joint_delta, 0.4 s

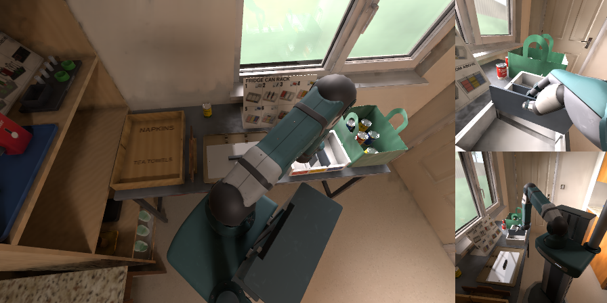R joints 101 58 115 -47 45, -15 -566 938, 34 -47 -81, -71 -69 10, 0, tips 15 41 124, 21 53 126, 3 53 125. Torso joints 805. Base. Head -52 58. Camera -18 118 1742, 32 -42 -85, -79 -61 0

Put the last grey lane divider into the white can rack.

R499547473480500500t506535480i497475487m502489494 B500500500
